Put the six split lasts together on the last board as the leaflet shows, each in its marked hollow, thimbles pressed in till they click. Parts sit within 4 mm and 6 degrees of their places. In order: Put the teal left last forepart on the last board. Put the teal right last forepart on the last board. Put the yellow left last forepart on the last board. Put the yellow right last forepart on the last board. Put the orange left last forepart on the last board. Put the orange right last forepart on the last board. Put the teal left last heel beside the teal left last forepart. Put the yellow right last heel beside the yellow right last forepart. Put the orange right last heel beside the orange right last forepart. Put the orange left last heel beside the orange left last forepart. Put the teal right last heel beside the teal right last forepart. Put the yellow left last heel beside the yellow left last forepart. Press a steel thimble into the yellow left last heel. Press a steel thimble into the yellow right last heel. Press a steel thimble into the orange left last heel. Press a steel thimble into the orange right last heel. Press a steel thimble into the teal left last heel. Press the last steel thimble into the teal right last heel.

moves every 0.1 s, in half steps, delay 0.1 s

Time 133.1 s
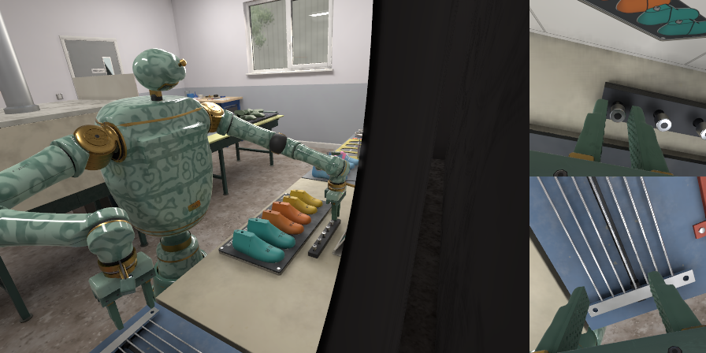C522 R418624362500600500434500425060e347557363 L562649496500600499447500415022e508579543

L500500500500500500478
hold
hold
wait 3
L499478502
L499450502
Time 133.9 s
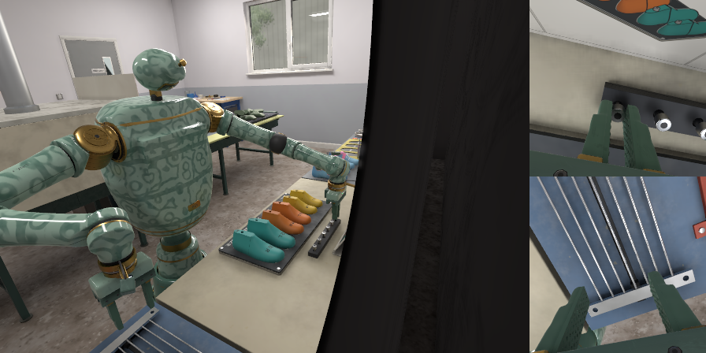C522 R418624362500600500434500425060e347557363 L562648496500600500447500415013e508579543

L499418504
L492404511
L475410539e506456568
L454434568
L439464592
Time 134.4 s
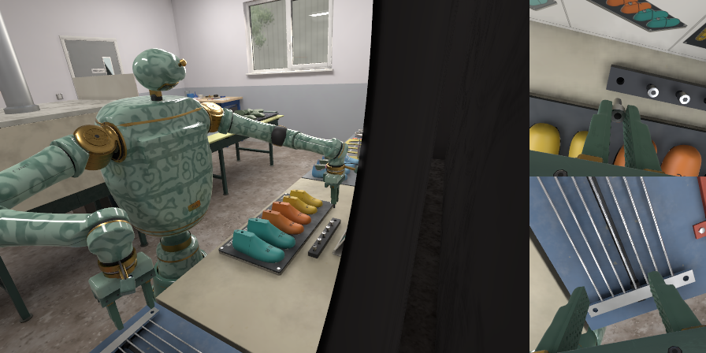C522 R418625362500600500434500425060e347557363 L559628501501600499447500415013e509569559

L431488600
L428498604
L428500604
L430500605
L431502603
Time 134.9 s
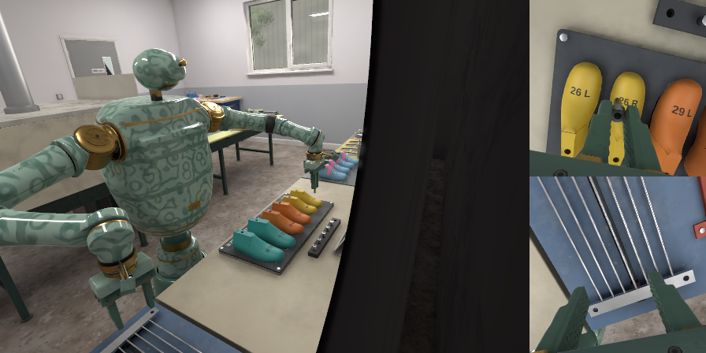C522 R418624362500600500434500425060e347557363 L541625527501600499447500415013e496560588

L435504594
L444508583
L462514556
L480518532
L493514513
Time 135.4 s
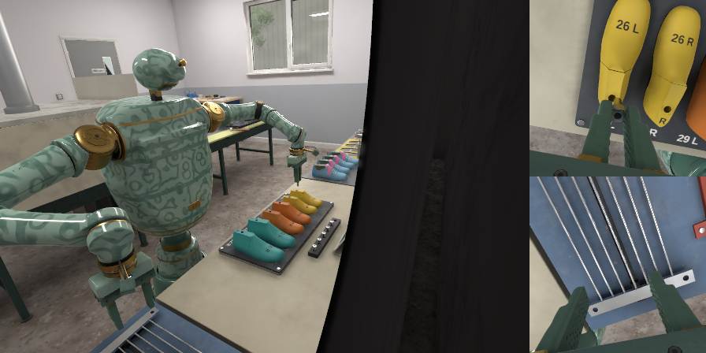C522 R418624362500600500434500425060e347557363 L528627547500600499447500415013e485549601

L498508503
L499502502
hold
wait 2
L498502499
L497506500
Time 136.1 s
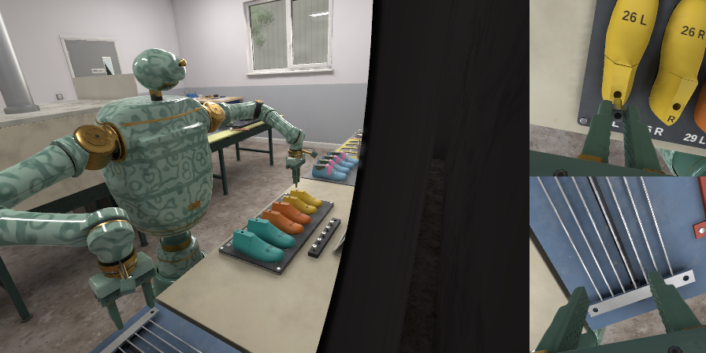C522 R418624362500600500434500425060e347557363 L527629548500600499447500415013e485549601

L497508500
L500508500
L500508500
L500510500
L500510500
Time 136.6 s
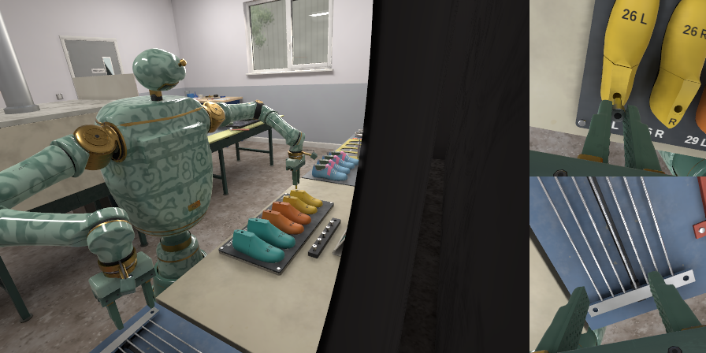C522 R418624362500600500434500425060e347557363 L527631547500600500447500415013e485550600

L500508500
L500508500
L500510500
hold
L499502502
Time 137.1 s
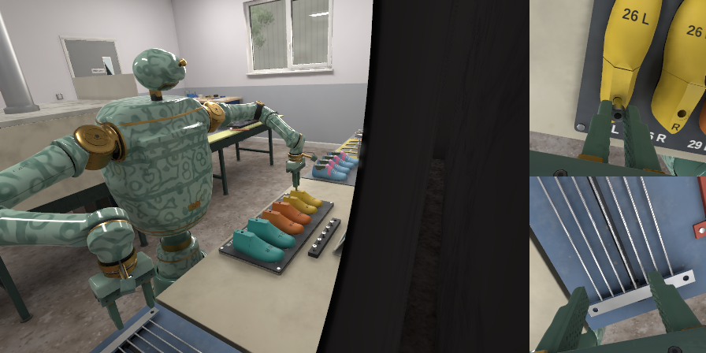C522 R418624362500600500434500425060e347557363 L527634547500600499447499415013e486551600

L499500502
hold
hold
L498508499
L498516499
L500520500
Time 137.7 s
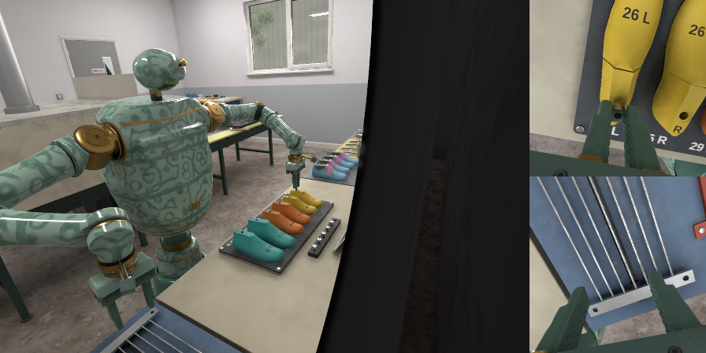C522 R418624362500600500434500425060e347557363 L527636547500600500447500415013e486551600

L500518500
L499516502
L497516500
L499518502
L499522502
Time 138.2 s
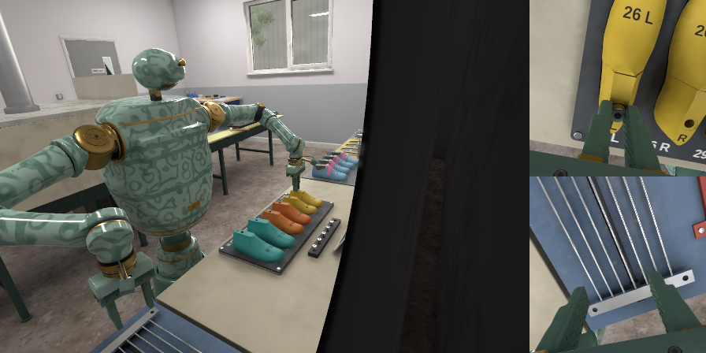C522 R418624362500600500434500425060e347557363 L527639547501600499447500415013e487553599

hold
hold
L499508502
L497500500
L497498500
hold
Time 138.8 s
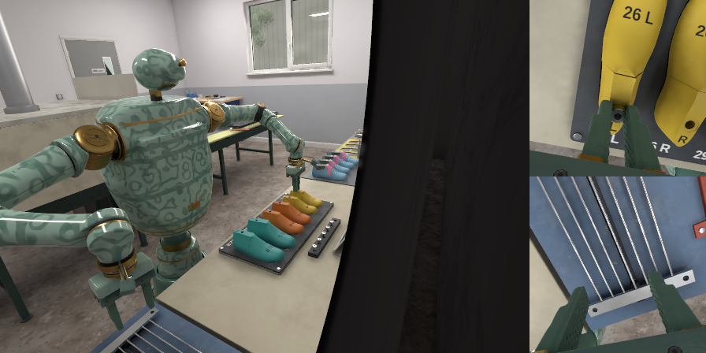C522 R418625362500600500434500425060e347557363 L527639547500600499447500415013e487553599

hold
L497500500500500500515
L498496499
L503480490
L513466475
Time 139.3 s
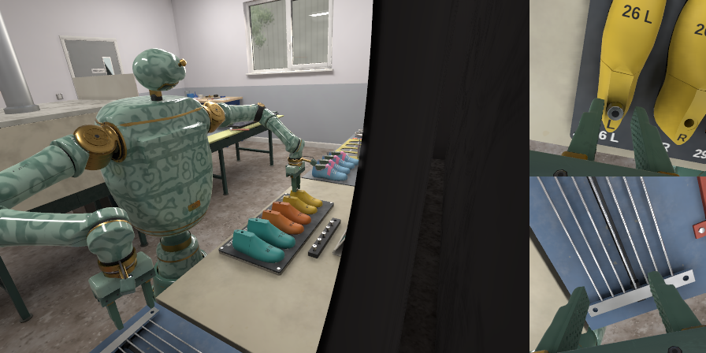C522 R418624362500600500434500425060e347557363 L527637547501600499447500415028e487552599

L526468443
L538478412500500500504
L546492390
L551498384e563556408
L551500384e560546398
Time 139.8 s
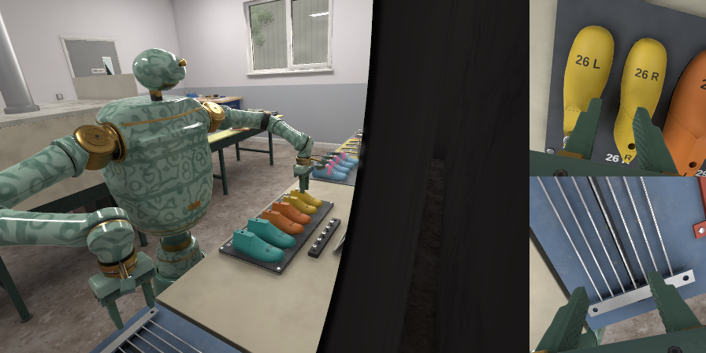C522 R418624362500600500434500425060e347557363 L537633524500600499447499415032e498565584

L551498384501500498500e553540391
L549498383
L548502384
L542518400
L535532420
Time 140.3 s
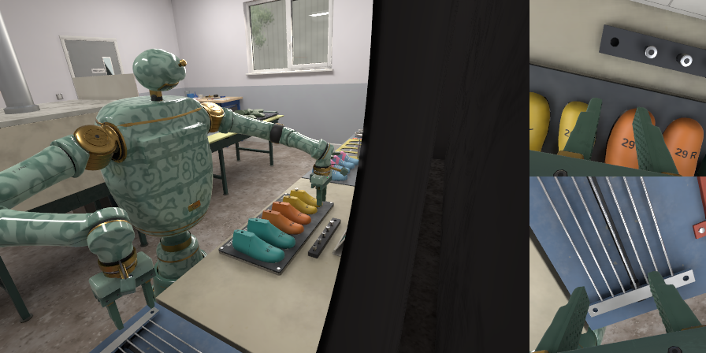C522 R418624362500600500434500425060e347557363 L550634495499600500447500415032e509573554

L522538452
L508536481
L501524498
hold
L502500501500500500500
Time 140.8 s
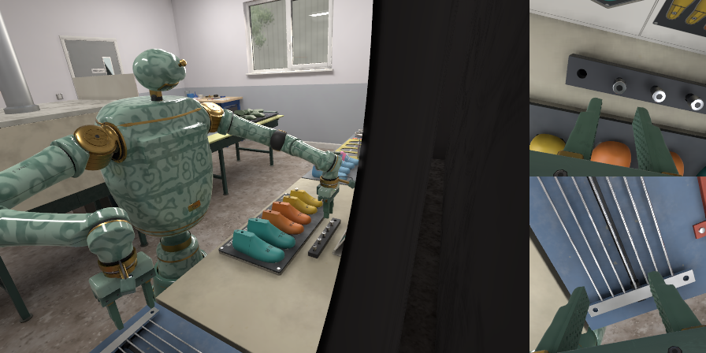C522 R418624362500600500434500425060e347557363 L553641488500600500447500415032e509576546

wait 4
L499500502
hold
hold
L499498502
hold
hold
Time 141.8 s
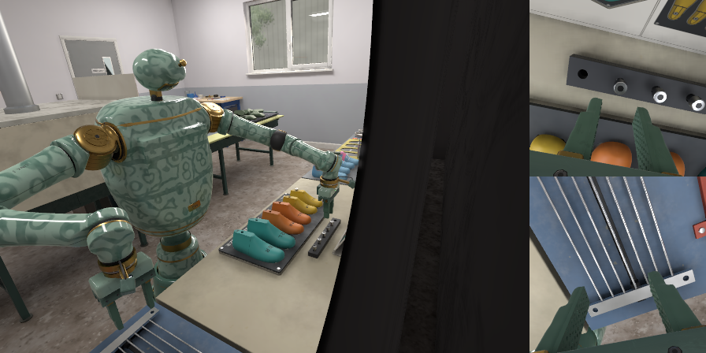C522 R418624362500600500434500425060e347557363 L553641489500600500447500415032e509576546

L507510497
L515520493
L517528493
L516530492
L509526494
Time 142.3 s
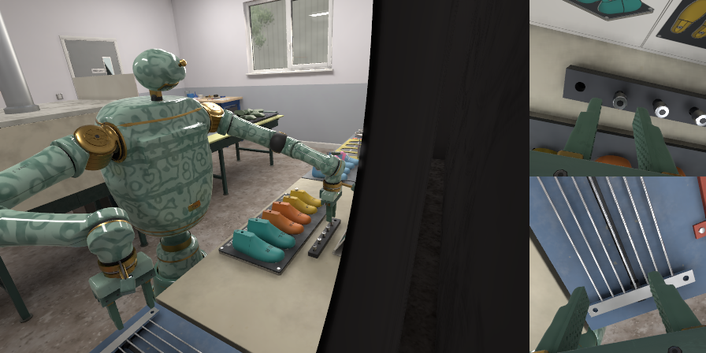C522 R418624362500600500434500425060e347557363 L556646487499600500447500415032e509578540

L504518498500500497490
L500508500
L499502502500500500500
hold
L500498500500500500478
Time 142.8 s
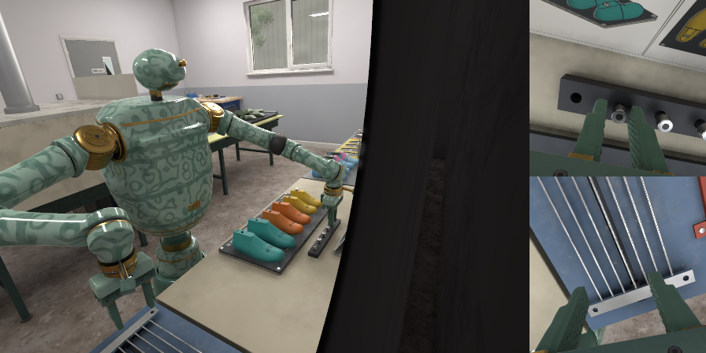C522 R418624362500600500434500425060e347557363 L556649487500600500447500415022e508579539

hold
hold
hold
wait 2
L499476502
L499450502
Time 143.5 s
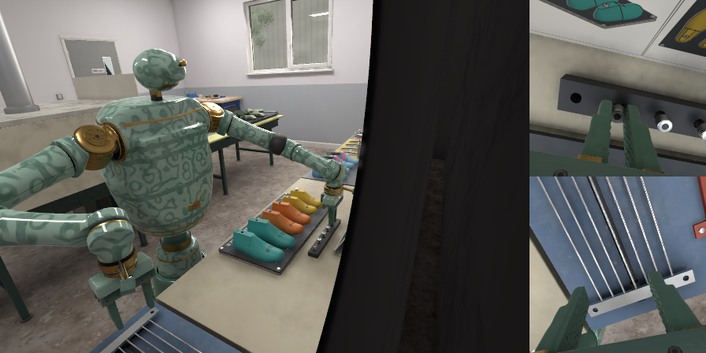C522 R418624362500600500434500425060e347557363 L556647487500600500447500415013e508579540

L500418503
L495400507
L476400527
L453418552
L433452577
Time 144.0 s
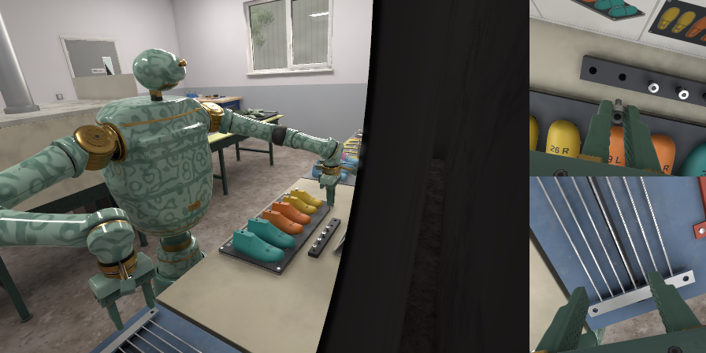C522 R418625362500600500434500425060e347557363 L552624492502600500447501415013e511570553

L420484591
L416500597
L416502597
L414500596
L415502594500498503500
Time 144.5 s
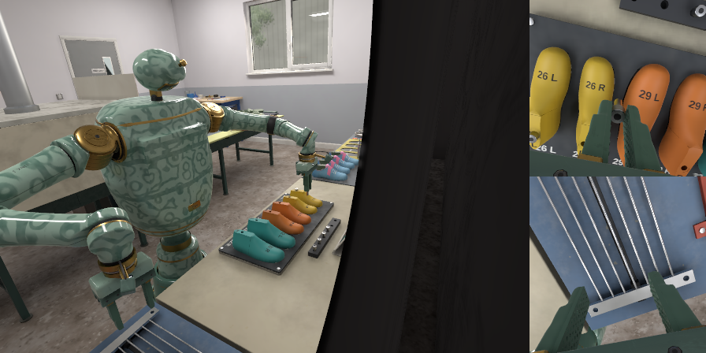C522 R418624362500600500434500425060e347557363 L531622516501600500447501415013e500563582

L424512586
L436522572
L460528545
L480528520
L494520505
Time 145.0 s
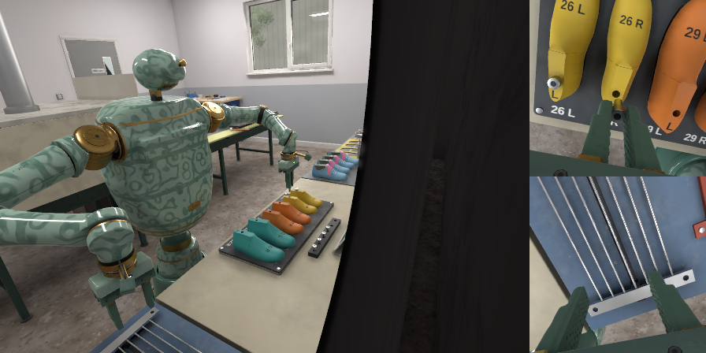C522 R418624362500600500434500425060e347557363 L518628531500600500448500415013e490555596

L499508502
hold
L499500502
hold
hold
hold
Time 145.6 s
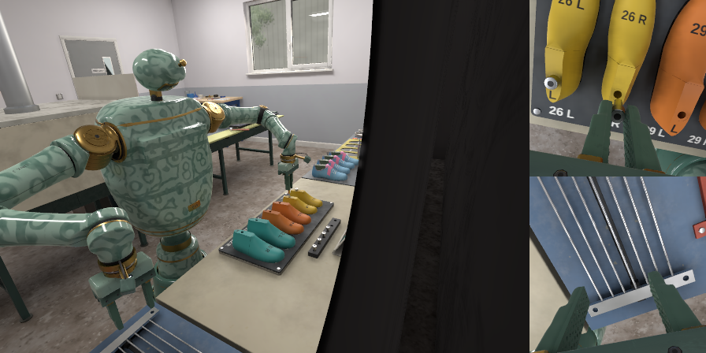C522 R418624362500600500434500425060e347557363 L517629531500600500448500415013e490555596

L500502500
L502506501
L502510501
L500510500
L500510500
L500508500
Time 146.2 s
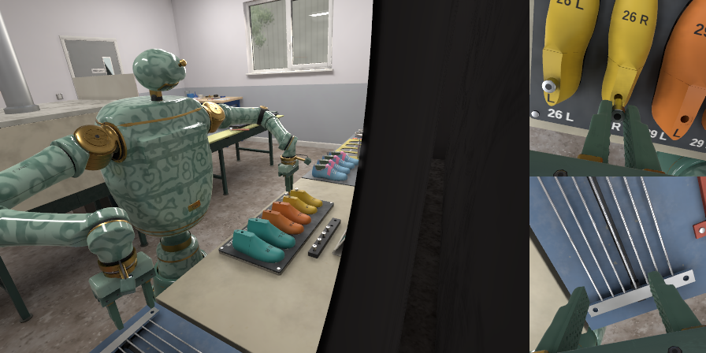C522 R418624362500600500434500425060e347557363 L518631532500600500448500415013e490556595

L500508500
L498508499
L497510500
L499510502
hold
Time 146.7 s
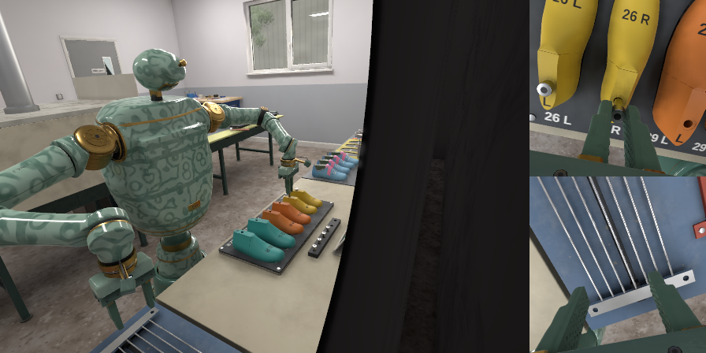C522 R418624362500600500434500425060e347557363 L518634532500600500448500415013e491557595

hold
hold
L498508499
L498516499
L498518499
L500518500
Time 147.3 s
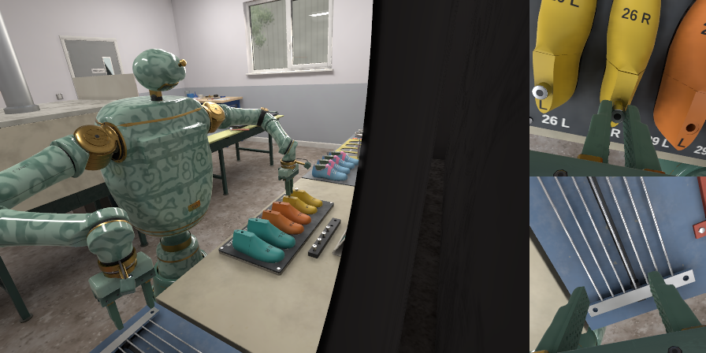C522 R418624362500600500434500425060e347557363 L517637531500600500448500415013e491559594

L500518500
L500516500
L500516500
L500520500
L499520502
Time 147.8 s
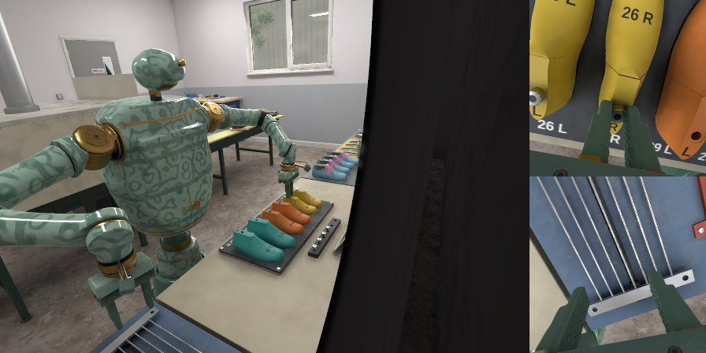C522 R418624362500600500434500425060e347557363 L518639531500600500448500415013e491560594

L499518502
L499510502
L499500502
hold
hold
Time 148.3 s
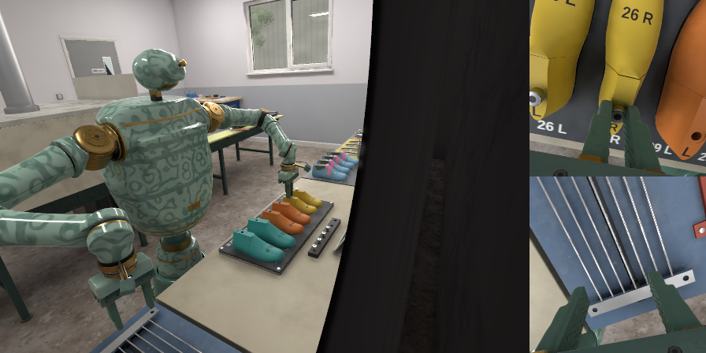C522 R418625362500600500434500425060e347557363 L518639531500600500448500415013e491559594

hold
hold
L500498500500500500515
L500496500
L503482492
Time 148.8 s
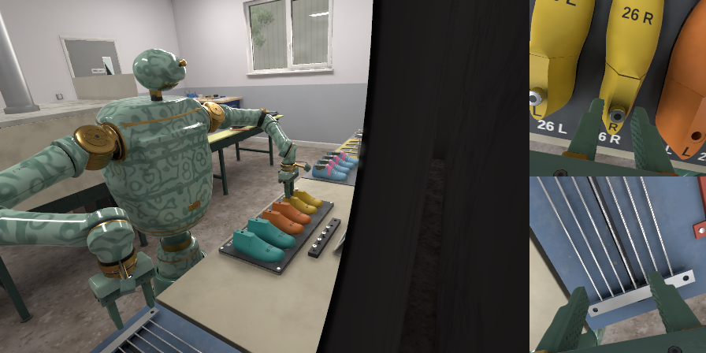C522 R418624362500600500434500425060e347557363 L518639531501600500448500415028e491559594

L511466478
L527466448
L544478421500500500504
L554490404
L557496396
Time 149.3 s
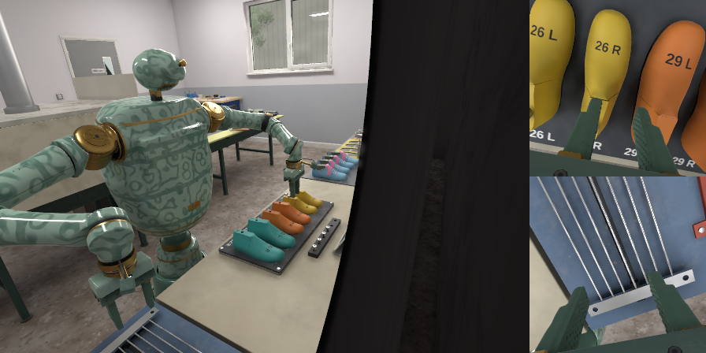C522 R418624362500600500434500425060e347557363 L526632516500600500448500415032e499566583

L558500394500500500500
L558500394
L558500394
L557502396
L550518410
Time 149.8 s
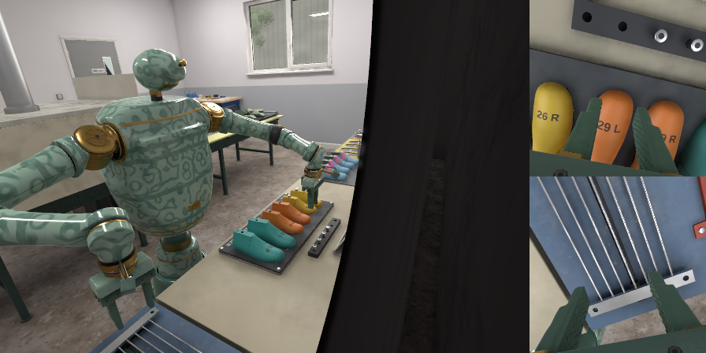C522 R418624362500600500434500425060e347557363 L541633489499600500448500415032e509574553

L540534430
L523540460
L510534485
L503520500
L500508503
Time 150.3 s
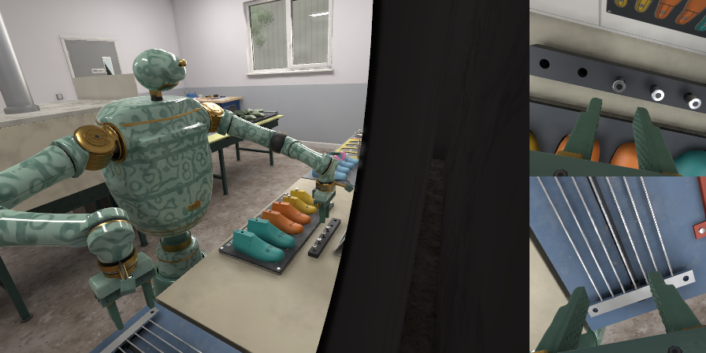C522 R418624362500600500434500425060e347557363 L547640479500600500448500415032e509578540

hold
hold
L507510497
L515520493
L516528492
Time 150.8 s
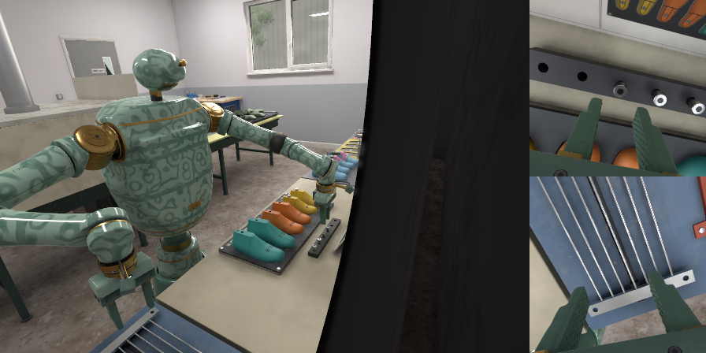C522 R418624362500600500434500425060e347557363 L548643478500600500448500415032e509579538

L515530493
L508526496
L504516498500500500490
L501508498
L500502500
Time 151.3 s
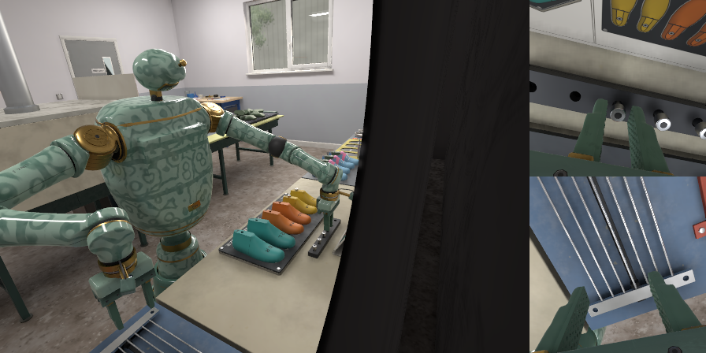C522 R418624362500600500434500425060e347557363 L550648477499600500448500415022e507580533

hold
L499498502500500500478
hold
hold
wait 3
L500476500
